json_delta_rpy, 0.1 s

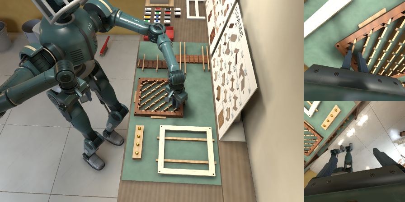R 360 -298 1187, 0 0 -100, 0 -100 0, 110. L 581 109 914, 0 2 -100, -97 24 1, 18. Base. Camera 972 -673 2057, -35 51 -79, 84 55 -2

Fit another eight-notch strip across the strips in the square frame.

{"left": {"position": {"x": -9.6, "y": 20.1, "z": -0.5}, "rotation": {"roll": 0.1, "pitch": 0.0, "yaw": 2.6}}}
